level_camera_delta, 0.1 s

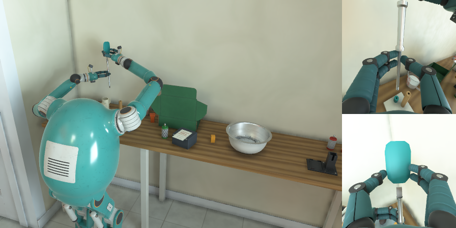R -417 566 2052, -70 -14 70, 70 7 71, 48, tips 0 -35 146, 12 28 146, -12 31 146. L -424 720 2033, 80 2 60, 60 -16 -79, 3, tips 0 11 145, 12 -9 146, -12 -9 146. Base. Camera 1027, 2 45 89, 100 -3 0

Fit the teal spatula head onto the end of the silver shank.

R498500502501500500485t500504500i500500500m500494499 L500500500500500500497t500489495i500509496m500509496 B500500500
